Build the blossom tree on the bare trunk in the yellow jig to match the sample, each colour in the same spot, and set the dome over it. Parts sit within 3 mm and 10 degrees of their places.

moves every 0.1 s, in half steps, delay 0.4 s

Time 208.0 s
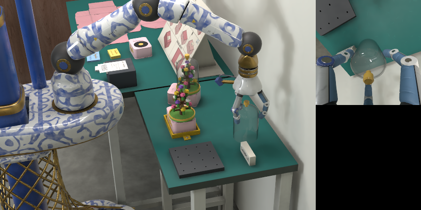C532 R557733611500600500568500573078t500453647i541523646m459524647e483645630

R418424532
R418426532
R418424532
R418424532
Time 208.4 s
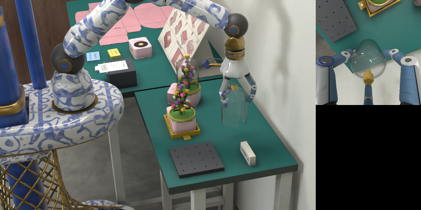C532 R546719616501600500568499573078t500453647i541523646m459524647e473632634

R418426532
R421440530
R426456530
R431480528
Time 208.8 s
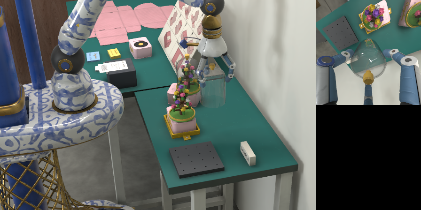C532 R529703623501600500568499573078t500453647i541523646m459524647e454617638

R439502524
R457526516
R477548508
R493570503
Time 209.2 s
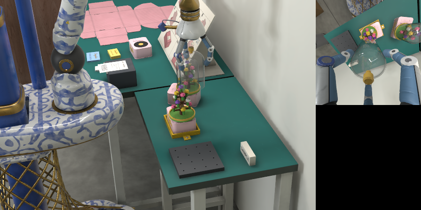C532 R513692629501600500568499573078t500453647i541523646m459524647e436610640

R498578501
R498562501
R498540501
R500522500
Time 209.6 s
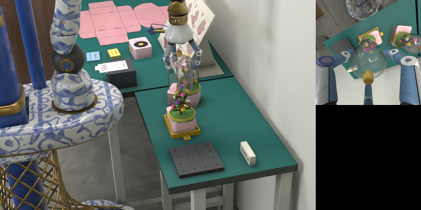C532 R505699632500600500568500573078t500453647i541523646m459524647e429608640

hold
R500502500
hold
hold
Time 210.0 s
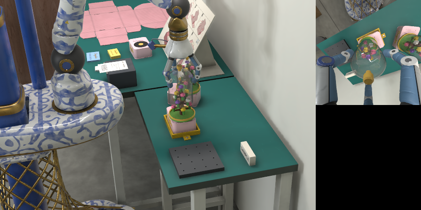C532 R505711633500600500568500574078t500453647i541523646m459524647e435609640

hold
R502500499
R504502498
R504506498
R502508499
R500510500
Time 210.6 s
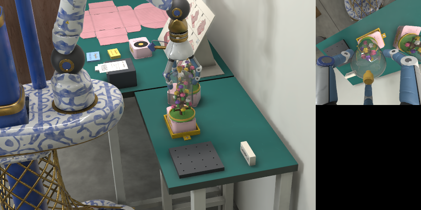C532 R505712633500600500568500574078t500453647i541523646m459524647e435609640

R500510500
R500512500
R500512500
R500510500
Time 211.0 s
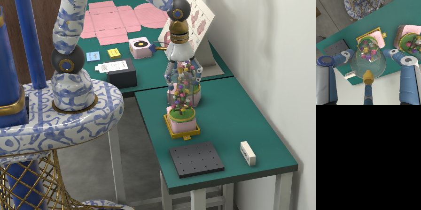C532 R506713632500600500568500574078t500453647i541523646m459524647e436610640

R499510498
R499512498
R500512500
R500510500
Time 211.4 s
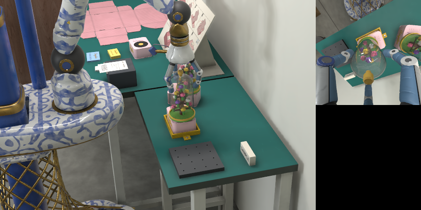C532 R506715632500600500568500574078t500453647i541523646m459524647e437610640

R498510501
R498512501
R500512500
R502510499
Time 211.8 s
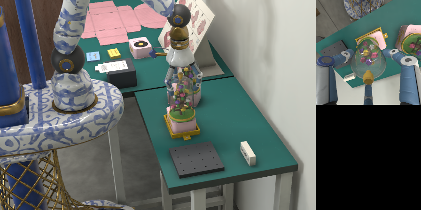C532 R506718632500600500568500574078t500453647i541523646m459524647e438610640

R500510500
R500510500
R500508500
hold
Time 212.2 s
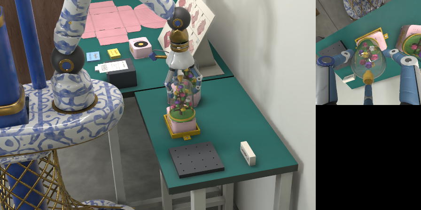C532 R506720632500600500568500574078t500453647i541523646m459524647e440611640

hold
hold
Rt500503500i496498500m504498500
Rt500501500i499500500m501500500
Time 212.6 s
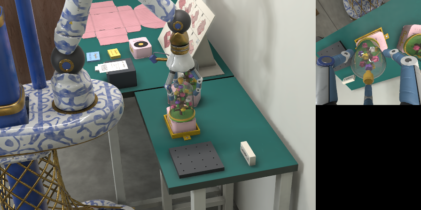C532 R506723632500600500568500574078t500453647i541523646m459524647e441611640

Rt500499500i501500500m499500500
Rt500498500i501501500m499501500
Rt500498500i502501500m498501500
Rt500497500i502501500m498501500
Rt500495500i505503500m495502500
Rm496502500
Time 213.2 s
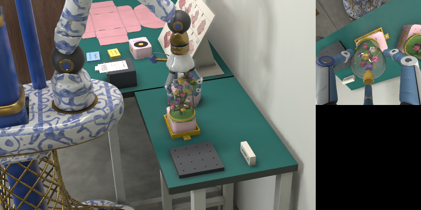C532 R506723632500600500568500574080t500452647i541524647m458524647e441611640

hold
hold
hold
hold
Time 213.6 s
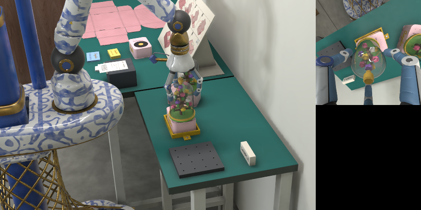C532 R506723632500600500568500574088t500447647i545526647m455526647e441611640

R500482500
R500460500
R500436500
R497422499t500497500i502501500m497502500
R490426498t500494500i505503500m495503500
